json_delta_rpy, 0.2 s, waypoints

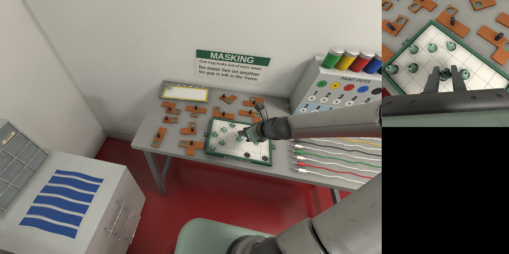R 513 48 69, 44 43 -79, 71 -71 0, 22. Camera 6 166 703, 60 13 -79, 22 -98 0

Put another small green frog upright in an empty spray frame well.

{"arm": {"position": {"x": -59.8, "y": -74.7, "z": 0.6}, "rotation": {"roll": 0.1, "pitch": 0.2, "yaw": 0.1}, "grip": 0.14}}
